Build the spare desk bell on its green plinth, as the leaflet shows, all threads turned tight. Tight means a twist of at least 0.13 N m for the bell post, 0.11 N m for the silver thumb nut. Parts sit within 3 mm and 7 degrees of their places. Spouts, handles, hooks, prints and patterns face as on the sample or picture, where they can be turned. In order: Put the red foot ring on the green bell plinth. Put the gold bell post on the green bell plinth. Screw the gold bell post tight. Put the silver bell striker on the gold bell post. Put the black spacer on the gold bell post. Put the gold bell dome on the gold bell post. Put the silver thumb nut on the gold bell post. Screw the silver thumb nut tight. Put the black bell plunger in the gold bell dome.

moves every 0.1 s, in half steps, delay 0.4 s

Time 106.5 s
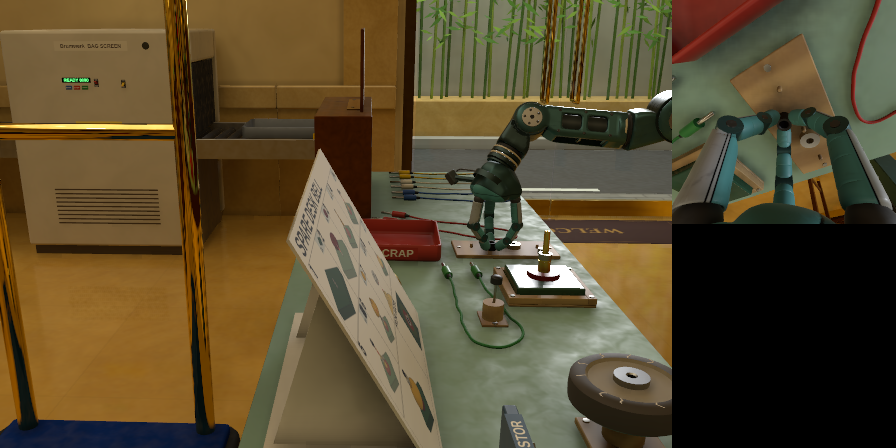C517 R577602558500600501588500547013t500485652i513508652m488507652e657540556

R517422453502478532500
R523422427502470535500
R526434403502466525500
R526448391501462509500
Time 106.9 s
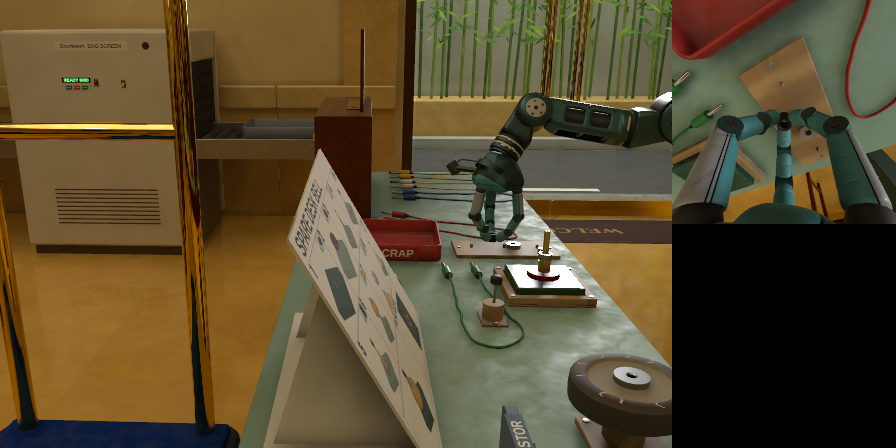C517 R577593557493600501586505550013t500485652i513508652m488507652e663543555

R524460388504462488500
R520466390505466472500
R516476402507474467500
R514484421506482469500
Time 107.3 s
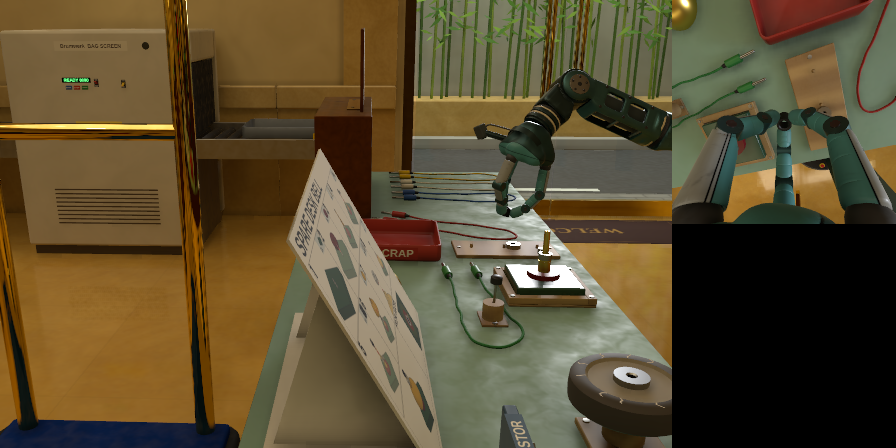C517 R581578540473596499570521568013t500485652i513508652m488507652e672547550

R512490446504488478500
R509494467503494486500
R504498485
hold
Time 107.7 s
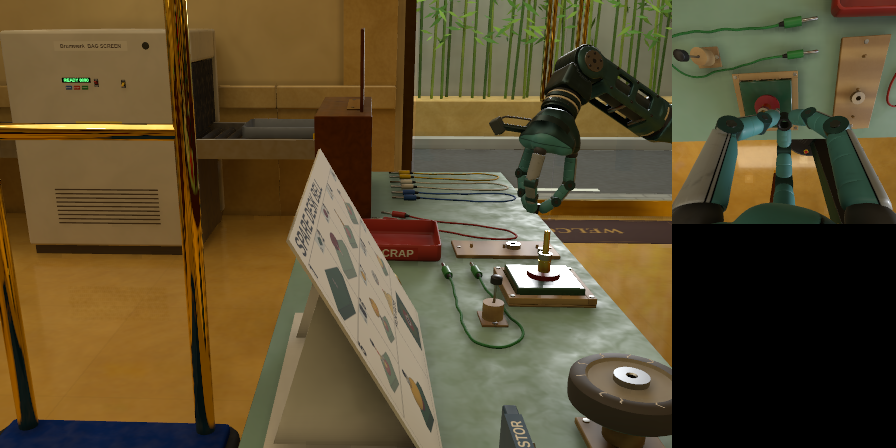C517 R586572518491600499556506583013t500485652i513508652m488507652e659541542

R500500500500498500500
hold
R500500500500500500500
R500502500
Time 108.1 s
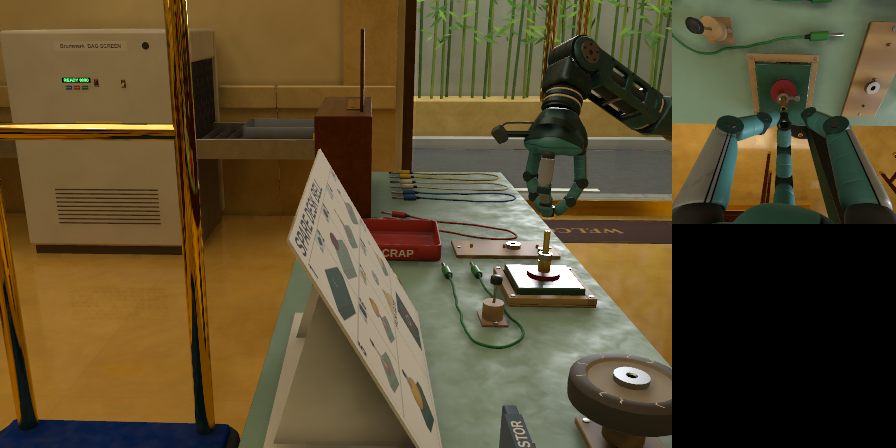C517 R588571512500600501552499585013t500485652i513508652m488507652e656539540

R500512500
R500522500
R500526500
R500522500
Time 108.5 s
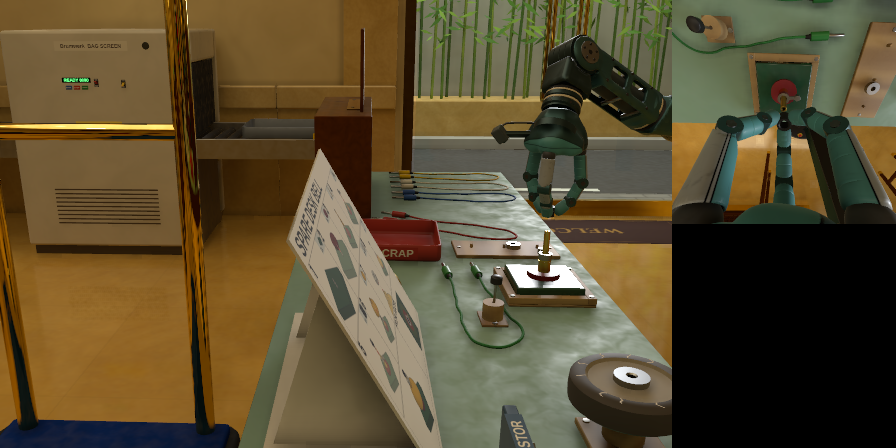C517 R588571512500600501552499585013t500485652i513508652m488507652e656539540

R500512500
R500504500
hold
hold
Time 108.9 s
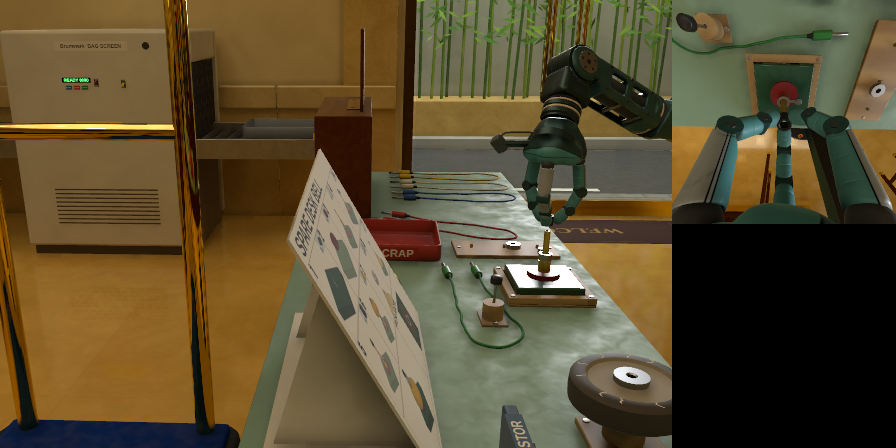C517 R588575512500600501552499585013t500485652i513508652m488507652e657540540

hold
R500502500
R500506500
R502510499
R500510500
R500510500
R500510500
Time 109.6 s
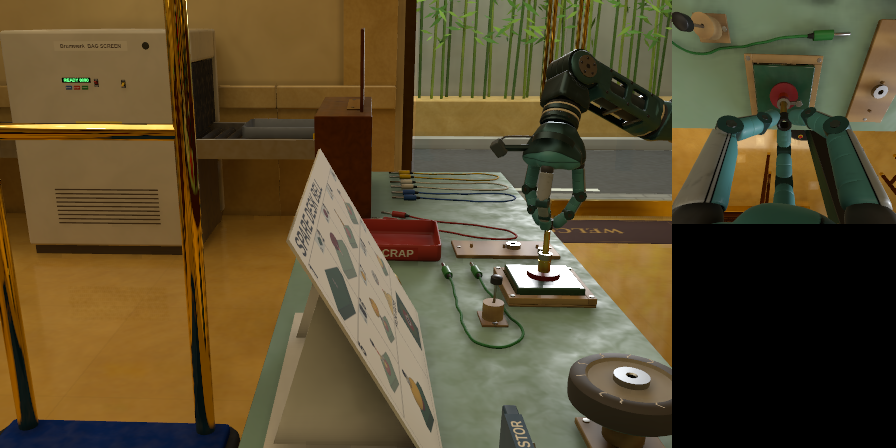C517 R588576512500600501552499585013t500485652i513508652m488507652e658540540

R500510500
R500510500
R500510500
R500512500
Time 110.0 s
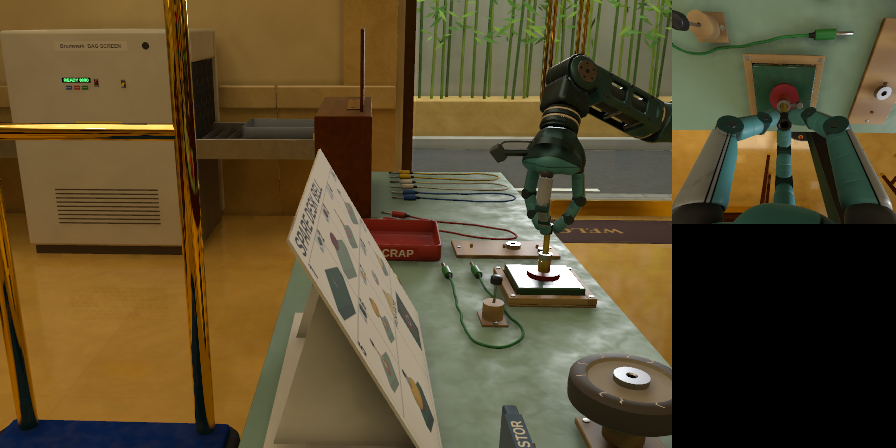C517 R588579512500600501552499585013t500485652i513508652m488507652e658540540

R500512500
R500510500
R500510500
R500510500
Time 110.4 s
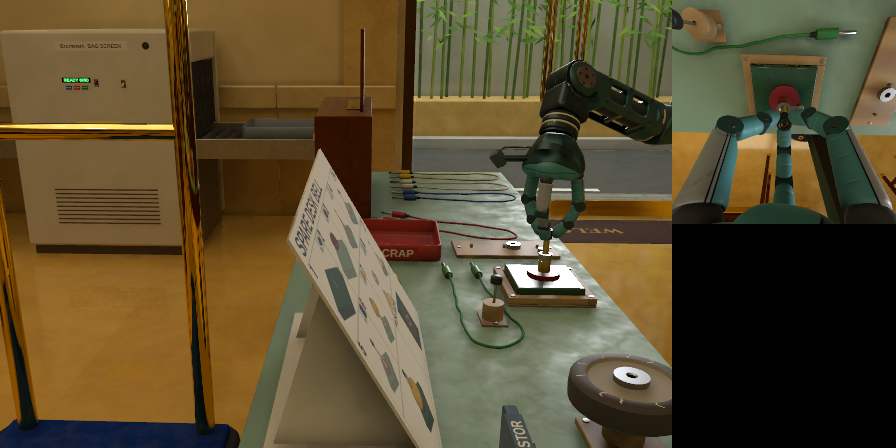C517 R588581512500600501552499585013t500485652i513508652m488507652e659541540

R500512500
R500512500
R500510500
R500510500
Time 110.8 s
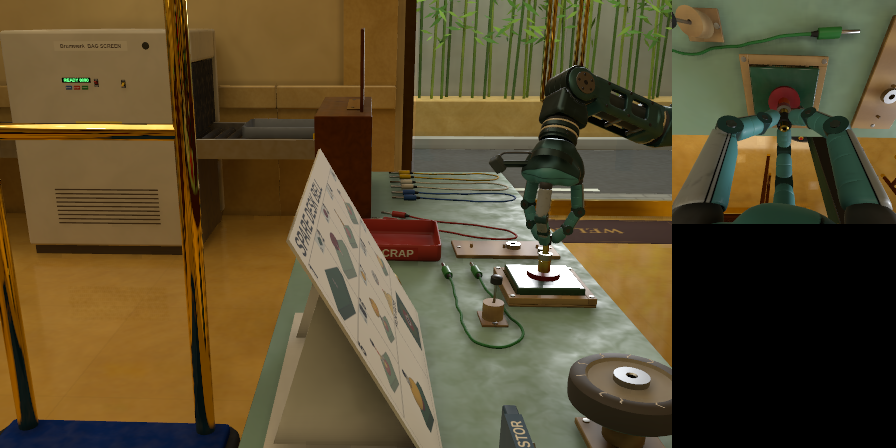C517 R588584512500600501552499585013t500485652i513508652m488507652e660541540

R500510500t500508496i491494496
R500510500
hold
hold
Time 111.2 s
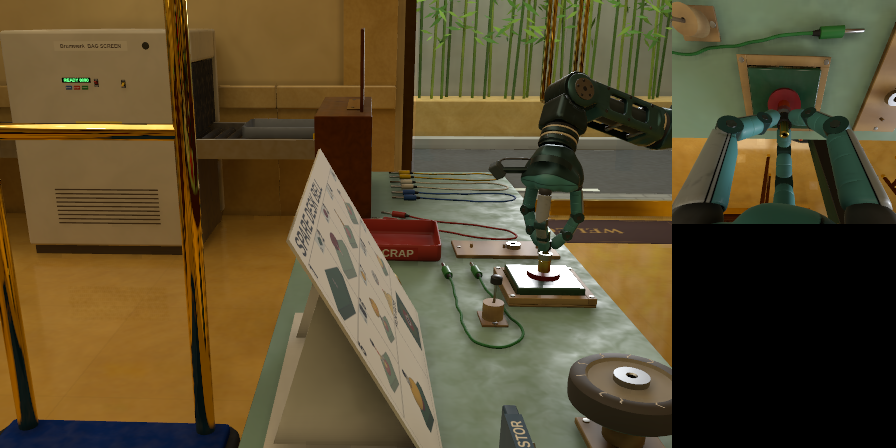C517 R588586512500600501552499585013t500485652i513508652m488507652e660541541

Rt500506497i492495496m508495496
Rt500502499i497498499m503498499
Rt500499500i501500500m499500500
Rt500499500i501501500m499501500
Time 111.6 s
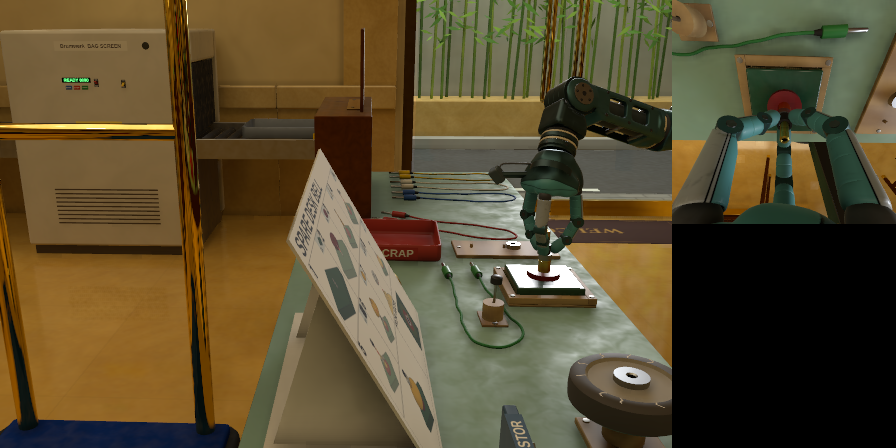C517 R588587512500600501552499585013t500486652i513508652m488507652e660541541

Rt500498500i502501500m498501500
Rt500498500i502501500m498501500
Rt500494500i505503500m495503500
Rt500493500i506503500m494504500
hold
Rt500497500
hold
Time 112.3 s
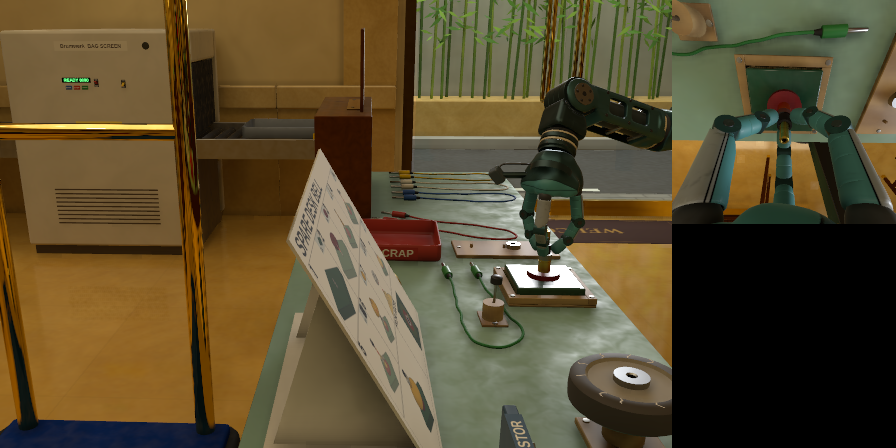C517 R588588512500600501552499585019t500482652i516509653m485509652e660541541

hold
R500496500
R500484500
R500468500
